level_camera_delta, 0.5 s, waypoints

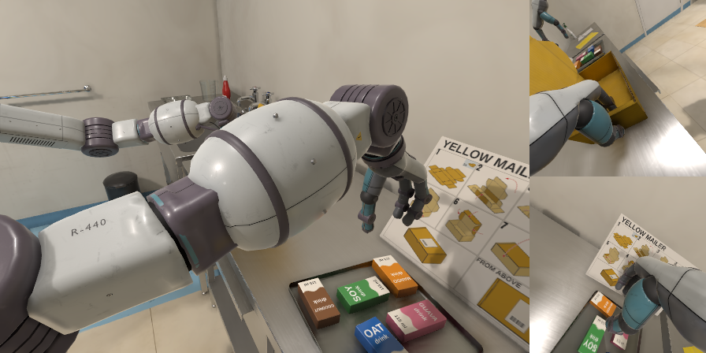R 229 338 469, -2 100 1, 91 2 42, 64, tips 22 16 153, 30 100 155, 6 100 154. L -116 491 895, -2 100 6, -45 -6 89, 4, tips 22 -47 152, 30 -70 153, 6 -72 153. Base. Camera 523, -1 46 89, 100 2 0

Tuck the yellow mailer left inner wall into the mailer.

R556500498499522497501t500500500i500500500m500500500 L500502500500500500496t503477491i500512495m501506498
